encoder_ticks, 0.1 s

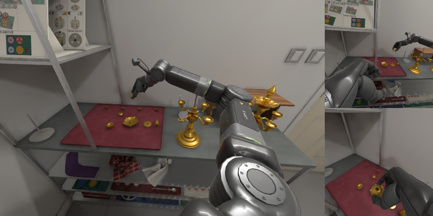R joints 92 72 -76 96 76 -58 71, 564 -379 283, 30 49 -82, 85 -53 -1, 18, tips 15 24 124, 15 67 126, 7 45 62, -10 43 56, -22 42 51. L joints 82 56 -56 101 122 -62 17, 438 123 364, -30 -63 -71, -78 59 -20, 40, tips 15 -20 124, 21 -74 125, 4 -74 125, -12 -75 122, -27 -77 109. Torso joints 324. Base. Head -47 33. Camera 63 -66 585, 56 -61 -56, -73 -68 2
3091,2872,1183,3141,2907,1391,2852,18,15,24,124,15,67,126,7,45,62,-10,43,56,-22,42,51,2984,2686,1413,3193,3438,1340,2239,40,15,-20,124,21,-74,125,4,-74,125,-12,-75,122,-27,-77,109,324,0,0,2048,1514,2424

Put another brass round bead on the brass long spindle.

3096,2965,1205,3215,2922,1359,2871,3,16,35,122,17,55,122,7,45,62,-10,43,56,-21,41,51,2985,2685,1413,3192,3438,1340,2239,40,15,-19,124,21,-74,125,4,-74,125,-12,-75,122,-27,-77,109,324,0,0,2048,1514,2424
